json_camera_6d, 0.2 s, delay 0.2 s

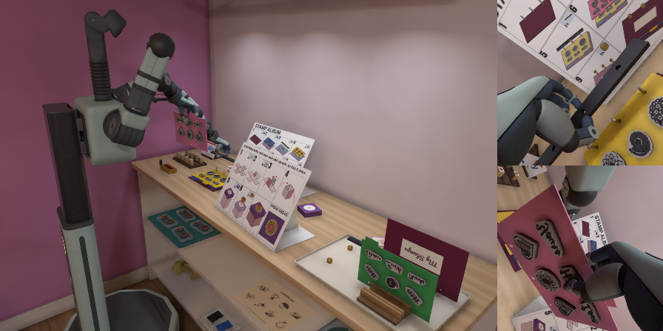R -252 -183 1527, 21 96 21, 61 -29 74, 3, tips 14 30 105, 20 46 105, 4 46 105, -10 44 102. L -128 -40 1825, -2 95 32, -84 16 -52, 8, tips 16 -24 91, 15 -53 91, 5 -38 53, -9 -36 47. Base. Camera 690, 0 -94 -34
{"right": {"position": [-0.252, -0.183, 1.527], "rotation": [-0.768, 0.029, 0.640, 0.606, -0.291, 0.740], "gripper": 0.003, "thumb": [0.014, 0.030, 0.105], "index": [0.020, 0.046, 0.105], "middle": [0.004, 0.046, 0.105], "ring": [-0.010, 0.044, 0.102]}, "left": {"position": [-0.128, -0.040, 1.825], "rotation": [0.545, 0.275, -0.792, -0.838, 0.161, -0.521], "gripper": 0.008, "thumb": [0.016, -0.024, 0.091], "index": [0.015, -0.053, 0.091], "middle": [0.005, -0.038, 0.053], "ring": [-0.009, -0.036, 0.047]}, "base": [0.000, 0.000, 0.000]}

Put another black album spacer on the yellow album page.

{"right": {"position": [-0.252, -0.183, 1.527], "rotation": [-0.768, 0.028, 0.640, 0.606, -0.291, 0.740], "gripper": 0.000, "thumb": [0.015, 0.061, 0.090], "index": [0.016, 0.029, 0.096], "middle": [0.004, 0.038, 0.101], "ring": [-0.009, 0.038, 0.099]}, "left": {"position": [-0.126, 0.010, 1.842], "rotation": [0.546, 0.280, -0.790, -0.837, 0.152, -0.525], "gripper": 0.000, "thumb": [0.016, -0.034, 0.086], "index": [0.017, -0.043, 0.087], "middle": [0.005, -0.037, 0.053], "ring": [-0.009, -0.036, 0.047]}, "base": [0.000, 0.000, 0.000]}
